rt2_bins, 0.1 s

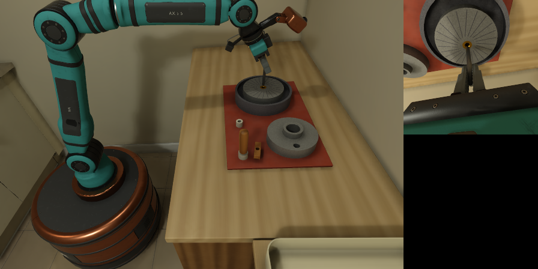R 831 -277 139, 40 -14 -91, 34 94 0, 9. Camera 365 -933 567, 21 70 -68, 93 -36 -9

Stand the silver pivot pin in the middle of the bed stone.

0 128 128 124 128 128 128 255
